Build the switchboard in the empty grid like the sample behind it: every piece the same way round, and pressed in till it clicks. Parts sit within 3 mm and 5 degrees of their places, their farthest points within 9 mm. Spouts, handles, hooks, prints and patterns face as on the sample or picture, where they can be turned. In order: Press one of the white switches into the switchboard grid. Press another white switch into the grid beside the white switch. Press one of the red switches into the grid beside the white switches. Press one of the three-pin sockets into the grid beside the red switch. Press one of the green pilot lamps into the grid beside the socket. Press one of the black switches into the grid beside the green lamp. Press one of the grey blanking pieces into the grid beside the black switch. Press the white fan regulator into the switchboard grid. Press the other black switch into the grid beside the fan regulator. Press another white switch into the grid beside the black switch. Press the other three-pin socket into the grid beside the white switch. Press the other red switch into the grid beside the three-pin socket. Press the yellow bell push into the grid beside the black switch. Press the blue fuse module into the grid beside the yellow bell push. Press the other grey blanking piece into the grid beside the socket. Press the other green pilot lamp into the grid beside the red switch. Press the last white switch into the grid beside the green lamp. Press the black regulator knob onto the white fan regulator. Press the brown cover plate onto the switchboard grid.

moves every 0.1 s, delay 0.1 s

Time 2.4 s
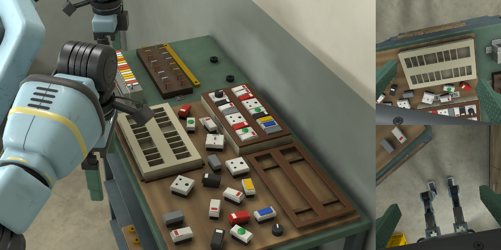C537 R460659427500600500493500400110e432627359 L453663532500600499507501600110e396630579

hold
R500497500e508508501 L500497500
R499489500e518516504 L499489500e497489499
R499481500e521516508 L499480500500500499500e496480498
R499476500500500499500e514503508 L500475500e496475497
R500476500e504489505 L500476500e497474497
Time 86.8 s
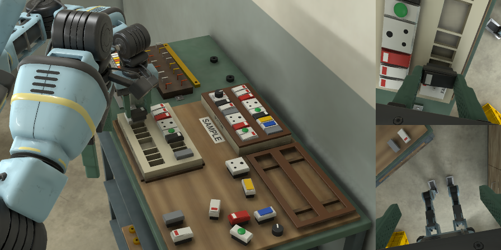C537 R460646427500600500493500400110e438626362 L463713546500600500407500464044e401663591

hold
hold
L500506500
L499512500
L499512500
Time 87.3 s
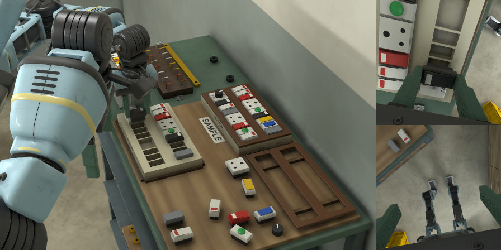C537 R460646427500600500493500400110e438626362 L463714546500600500406500466044e401663591

L500510500
L500510500
L500510500
L500511500
L500513500
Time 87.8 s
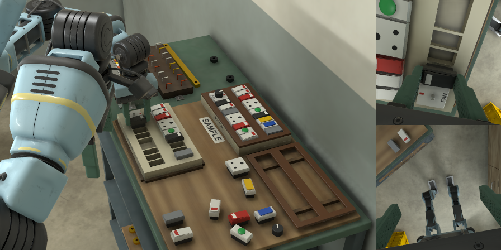C537 R460646427500600500493500400110e438626362 L463720546500600500406500466044e400664592

L500513500
L500514500
L500516500
L500518501
L500517500499500500500
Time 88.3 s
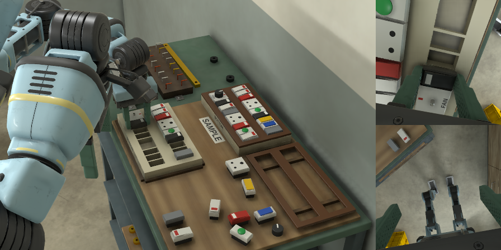C537 R460646427500600500493500400110e438626362 L463722546500600501406501466044e400665592

hold
hold
L500508500
L500501500500500501512
L500500500
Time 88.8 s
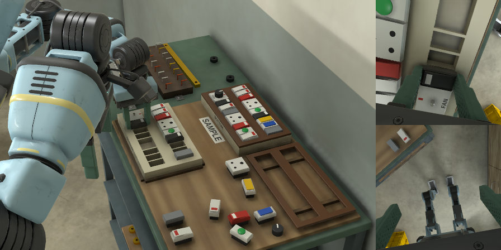C537 R460647427500600500493500400110e438626362 L463722546500600500406500466044e400665592

L500499500
hold
hold
hold
L501495499
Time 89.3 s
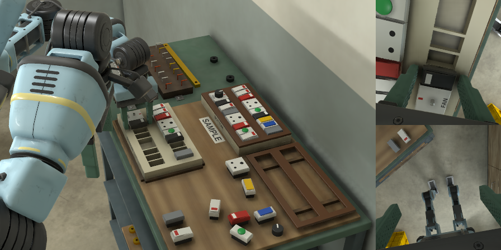C537 R460646427500600500493500400110e438626362 L463722546500600500406500466056e400665592

L503490496500498500500
L510487485500494500500e516496496
L517488473500489500500e528495491
L525492462500485500500
L529498456500482500500
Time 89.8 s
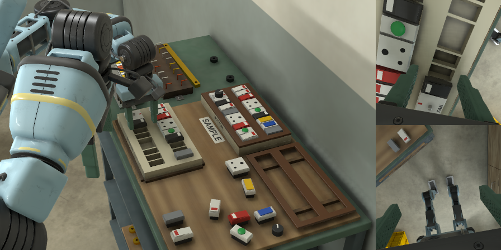C537 R460646427500600500493500400110e438626362 L468717538500600500411500455056e407663589

L531501453500481500500
L531500453500480500500
L531500453500480500500e545499465
L531500453500480500500e542498462
L531500453500481499500e538499461
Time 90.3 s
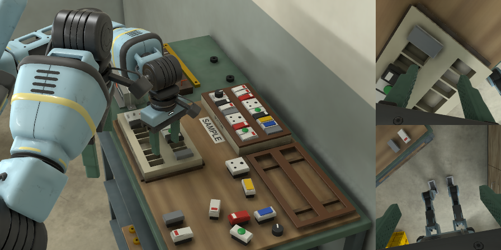C537 R460646427500600500493500400110e438626362 L484717513499600500432500427056e432664574

L531500452500481499500e535500458
L531500453500480499500e533500454
L531500453499480499500e529499453
L530502454499481500500
L530500455500482500500
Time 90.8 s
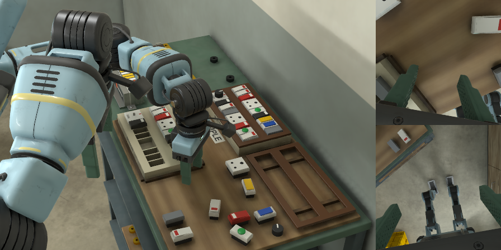C537 R460646427500600500493500400110e438626362 L500717487500600500463500407056e450663550

L527500460500484499500
L522500467500486499500
L514500480500491499500
L507500491500496499500
L503500498
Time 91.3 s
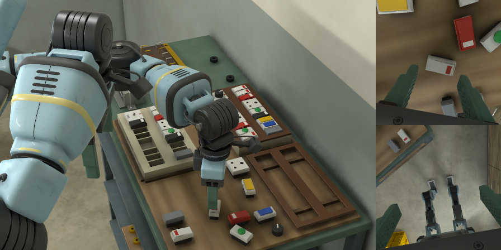C537 R460646427500600500493500400110e438626362 L511717470500600500486500401056e458663527

hold
L500500500500500500500
hold
L500501500
L500507500500501500500
L500514499
L500517499500501500500
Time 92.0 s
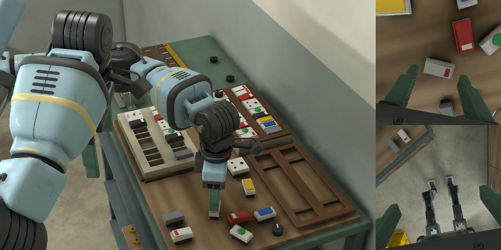C537 R460646427500600500493500400110e438626362 L511719469500600500486500401056e458664526

L500516500
L500512500500501500500
L500508500
hold
L500501500
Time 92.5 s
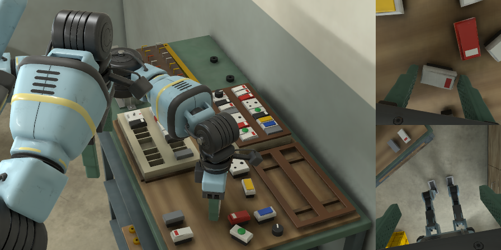C537 R460646427500600500493500400110e438626362 L511725469500600500485500401056e458668525

L500500500500500500460
L500500500500500500460
L500500500500500500460
L500500500500500500490
L500500500500500500490
L500500500500500500490
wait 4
L500494500
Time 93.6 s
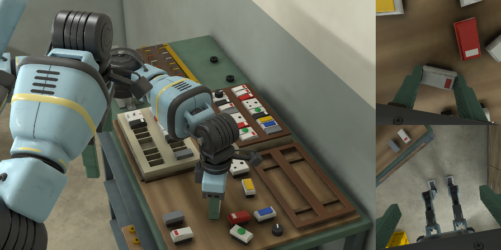C537 R460646427500600500493500400110e438626362 L511725469500600500485500401044e458668525

L499487501500499500500
L498476505500496500500
L496470511500492500500
L493474523500483500500
L489485533500475501500
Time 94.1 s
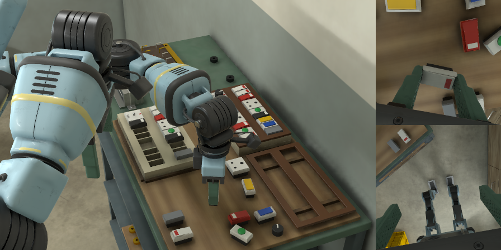C537 R460646427500600500493500400110e438626362 L510715472501600500494500400044e458663528

L486494539500471501500
L485498540500470501500
L483500540500469501500
L482500540500469500500
L480501539500469500500
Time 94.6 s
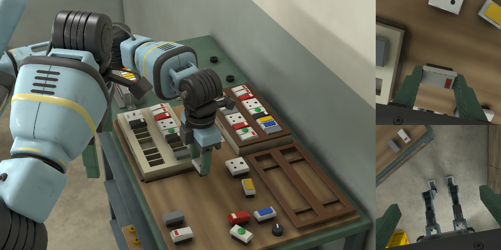C537 R460646427500600500493500400110e438626362 L503712493500600500547500412044e451662548

L478500538500469501500e477498535
L476500537500469501500e475497533
L475500536500469501500
L473500536500469500500
L471501535501469501500
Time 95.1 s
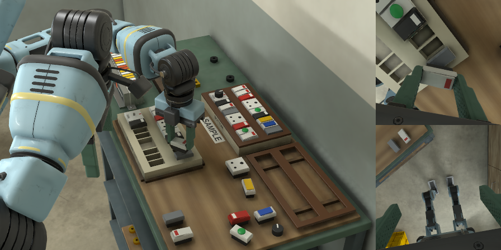C537 R460646427500600500493500400110e438626362 L491712514500600500587500452044e438662568

L469500534501469501500
L467500534500469501500
L467500533500469500500
L467500532500470500500
L470500527500474501500
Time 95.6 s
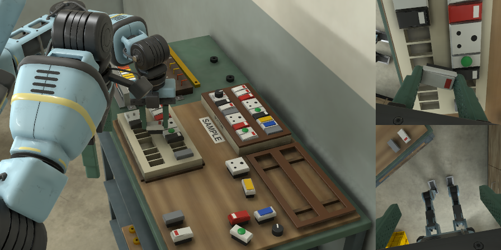C537 R460646427500600500493500400110e438626362 L474712532501600500600499507044e419663583

L476501521500479501500
L485502513500487501500
L493502507500493500500
hold
hold
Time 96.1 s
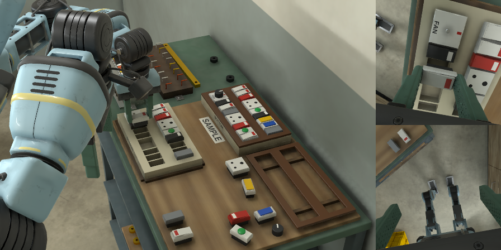C537 R460646427500600500493500400110e438626362 L465713540500600500594500534044e405663590

L500500500
hold
L500501500
L500506500
L500512500
L500512500
L500510500
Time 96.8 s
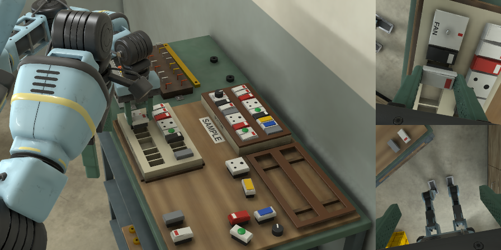C537 R460646427500600500493500400110e438626362 L465716541500600500594500534044e405663590

L500510500
L500511500
L500511500
L500513500
L500513500
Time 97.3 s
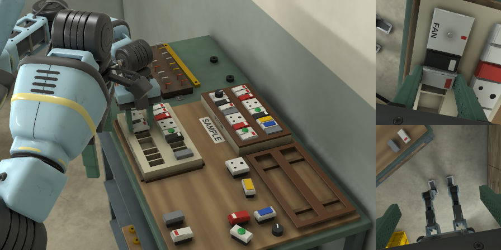C537 R460646427500600500493500400110e438626362 L465721541500600500594500534044e405664590

L500514500
L500516500
L500517500
hold
hold
L500509500
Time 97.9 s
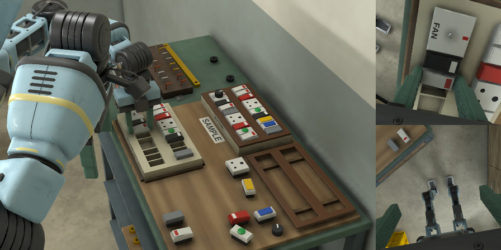C537 R460646427500600500493500400110e438626362 L465722540501600500594499534044e405665590

L500502500500500501512
L500500500
hold
L500499500
hold
